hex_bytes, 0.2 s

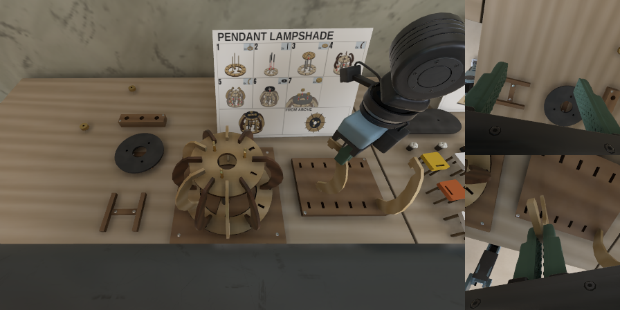R 223 343 220, 0 100 0, 84 0 54, 5. L -426 253 216, -21 98 -2, -5 1 100, 76. Base. Head 0 57. Camera 532, 0 84 54, 100 0 0

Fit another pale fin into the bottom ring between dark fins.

81250D82A7FB80B50FFFF8008008008008008004ED800800800800800
